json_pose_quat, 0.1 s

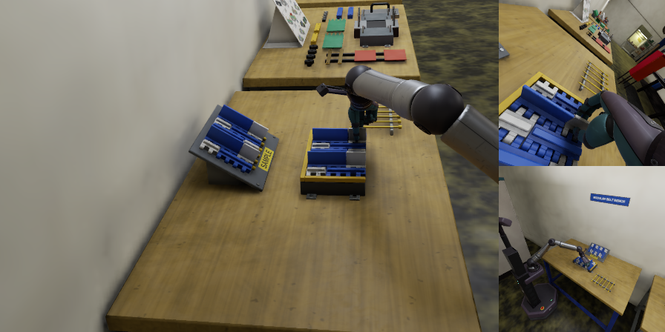R 502 -523 72, 1 -4 -100, -5 -100 4, 15, tips 15 32 124, 24 62 125, 6 62 125, -10 41 63, -22 40 58. Base. Camera 471 1023 766, 20 -87 -45, -98 -18 -8
{"arm": {"position": [0.502, -0.523, 0.072], "rotation": [0.019, 0.999, -0.027, 0.004], "gripper": 0.015, "thumb": [0.015, 0.032, 0.124], "index": [0.024, 0.062, 0.125], "middle": [0.006, 0.062, 0.125], "ring": [-0.010, 0.041, 0.063], "little": [-0.022, 0.040, 0.058]}, "base": [0.000, 0.000, 0.000]}

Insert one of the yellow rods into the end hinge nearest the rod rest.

{"arm": {"position": [0.502, -0.523, 0.089], "thumb": [0.014, 0.031, 0.124], "index": [0.024, 0.063, 0.125], "ring": [-0.010, 0.041, 0.065], "little": [-0.021, 0.040, 0.059]}}
